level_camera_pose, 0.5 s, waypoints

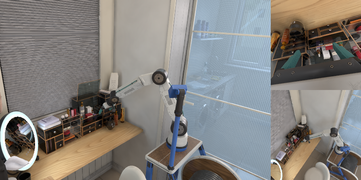R -239 779 1643, -42 82 40, -68 0 -73, 110. Camera 1030, 2 32 95, 100 -5 0
R440695661458582540432500427110

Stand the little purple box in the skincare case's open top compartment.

R441695660459582539431500427110
